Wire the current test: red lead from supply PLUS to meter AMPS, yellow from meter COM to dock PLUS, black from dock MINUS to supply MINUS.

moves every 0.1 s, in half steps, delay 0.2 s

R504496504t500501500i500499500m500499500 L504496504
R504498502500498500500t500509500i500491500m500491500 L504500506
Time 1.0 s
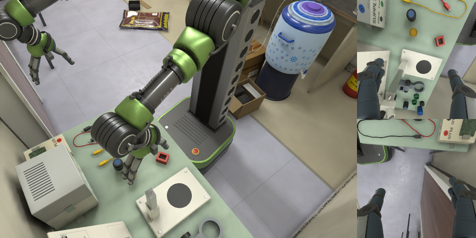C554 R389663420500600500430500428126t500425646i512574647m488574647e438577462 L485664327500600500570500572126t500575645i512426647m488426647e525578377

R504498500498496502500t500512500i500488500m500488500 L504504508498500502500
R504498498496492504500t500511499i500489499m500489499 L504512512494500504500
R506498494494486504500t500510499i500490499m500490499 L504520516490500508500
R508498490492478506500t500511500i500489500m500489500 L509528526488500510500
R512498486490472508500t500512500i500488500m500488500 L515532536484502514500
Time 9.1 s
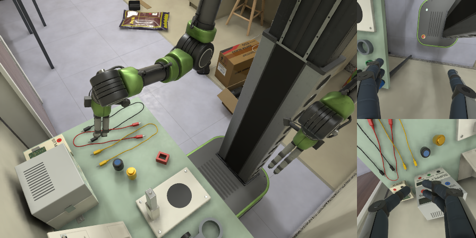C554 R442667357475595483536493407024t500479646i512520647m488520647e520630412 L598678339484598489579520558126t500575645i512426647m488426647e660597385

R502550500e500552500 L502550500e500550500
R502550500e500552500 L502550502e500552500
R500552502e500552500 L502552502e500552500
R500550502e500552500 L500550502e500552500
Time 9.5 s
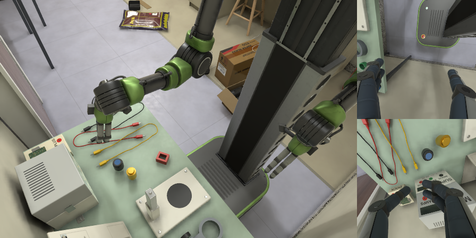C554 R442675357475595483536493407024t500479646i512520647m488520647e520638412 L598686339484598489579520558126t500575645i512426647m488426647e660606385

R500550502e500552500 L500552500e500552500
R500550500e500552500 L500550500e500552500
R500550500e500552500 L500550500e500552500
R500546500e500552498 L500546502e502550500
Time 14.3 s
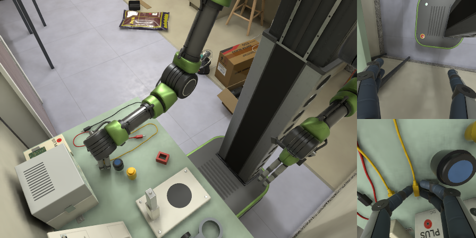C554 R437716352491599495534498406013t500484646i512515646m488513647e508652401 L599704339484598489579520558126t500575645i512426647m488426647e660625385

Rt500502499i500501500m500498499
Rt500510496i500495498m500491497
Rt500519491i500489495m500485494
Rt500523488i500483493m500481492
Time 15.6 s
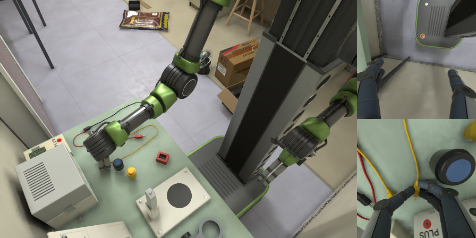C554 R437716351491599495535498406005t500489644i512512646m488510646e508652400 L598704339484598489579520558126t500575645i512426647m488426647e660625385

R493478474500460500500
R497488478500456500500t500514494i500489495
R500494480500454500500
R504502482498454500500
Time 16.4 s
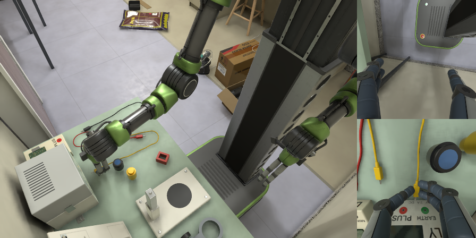C554 R436712343495599491572498431006t500488645i512512646m488510647e509652400 L598704339484598489579520558126t500575645i512426647m488426647e660625385

R518524490
R512514494498494500500
hold
Rt500515493i500489495
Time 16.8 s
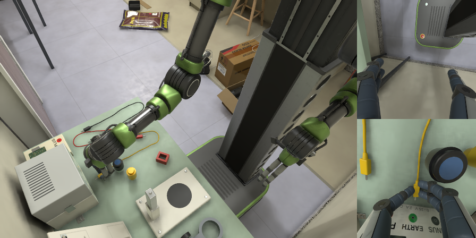C554 R438716340496599491583498444006t500488645i512512646m488510647e511653401 L598704339484598489579520558126t500575645i512426647m488426647e660625385

Rt500517492i500487495m500484493
Rt500519491i500485494m500482492
Rt500520490i500484493m500481491
R500500500500500500500
hold
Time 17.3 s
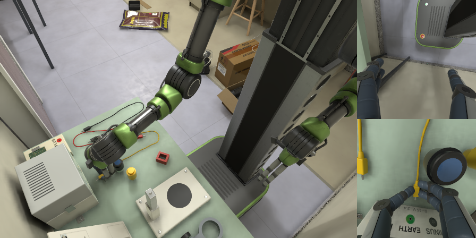C554 R439716339496599490584498445005t500488644i512511645m488510646e512653401 L599704339484598489579520558126t500575645i512426647m488426647e660625385

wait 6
Rt500514494i500489496m500487494
R502502502t500504499i500497499m500496499
R504504502500502500500t500499500i500501500m500501500
Rt500498500i500502500m500502500
Rt500497500i500503500m500503500
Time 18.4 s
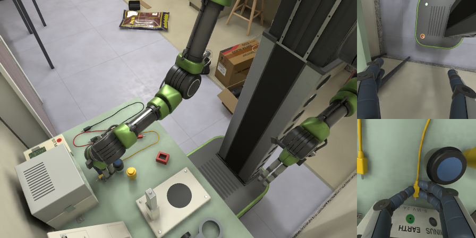C554 R439716339496599490584498445006t500488645i512511646m488510647e511653401 L599704339484598489579520558126t500575645i512426647m488426647e660625385

Rt500496500i500505500m500505500
Rt500492501i500508501m500508500
Rt500491501i500510502
Rt500490502i500510502
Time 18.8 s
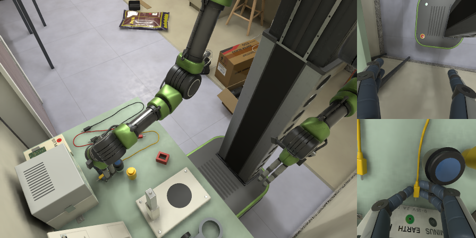C554 R439716339496599490583498445010t500486644i512513645m488513647e512653401 L599704339484598489579520558126t500575645i512426647m488426647e660625385

Rt500492502i500508502
Rt500493501i500507502
Rt500497501i500504501
R500504502t500506498i500497499m500495498
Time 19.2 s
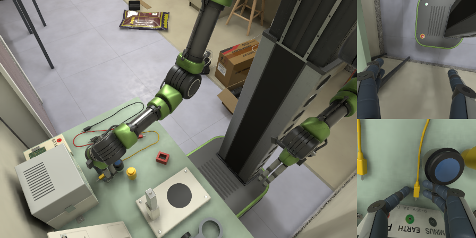C554 R439716339496599490583498445025t500478645i512521646m488520647e512653401 L599704339484598489579520558126t500575645i512426647m488426647e660625385

Rt500515495i500490497m500489496
R500500502t500522491i500484495m500484494
R496490500t500517492i500485495m500487495
R492476498t500489505i500506503m500509503
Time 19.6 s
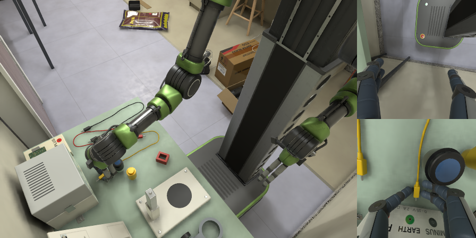C554 R439716339496599490583498445011t500486642i512516644m488513644e512653401 L598704339484598489579520558126t500575645i512426647m488426647e660625385

R484456496496502500500t500485506i500509504m500510503
R482440500490510500500t500485506i500509504m500511503
R488438510474528503500t500495502i500504501m500504501
R499448522458546505500t500501500i500500499m500499500
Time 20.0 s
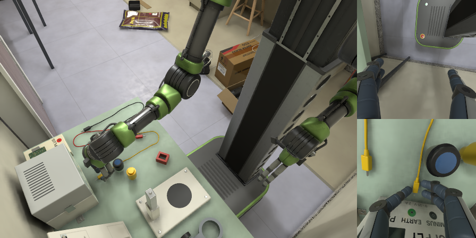C554 R437712339496599489583497444023t500479645i512519647m488519646e511653401 L598704339484598489579520558126t500575645i512426647m488426647e660625385

R509464532444560503500t500503499i500499499
R515474536438570501500
R521482536436576498500
R523486533438580493500
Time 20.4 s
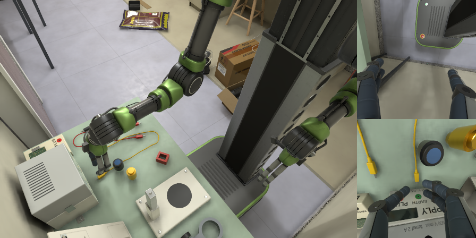C554 R437704342488594467565482426025t500478646i512520647m488520647e514656407 L598704339484598489579520558126t500575645i512426647m488426647e660625385

R523490531442582489500
R523494529444584485500
R523496529446586483500
R525498531447586479500
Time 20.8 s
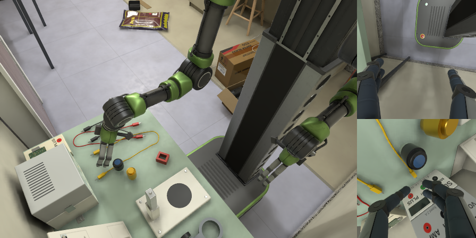C554 R440701347470578445526452416024t500479646i512520647m488520647e524660419 L598704339484598489579520558126t500575645i512426647m488426647e660625385

R527498531451586477500
R527498529453586473500
R527498527457588471500
R525500527459588469500
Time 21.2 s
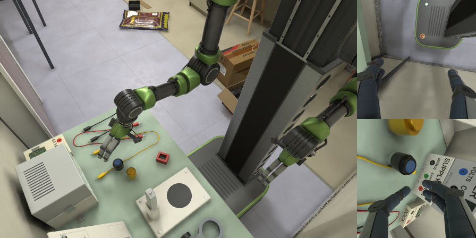C554 R444700352449566444479428434024t500479646i512520647m488520647e532661427 L599704339484598489579520558126t500575645i512426647m488426647e660625385

R525500527461588465500
R525500527465588463500
R525498527467588461500
R525500525471588459500
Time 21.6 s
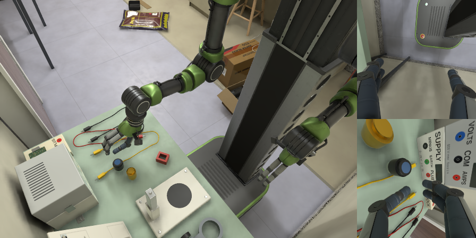C554 R448700357436565459440424474024t500479646i512520647m488520647e537661431 L599704339484598489579520558126t500575645i512426647m488426647e660625385

R523502525473588455500
R523500525475588453500
R521500526477588451500
R521500526481586448500
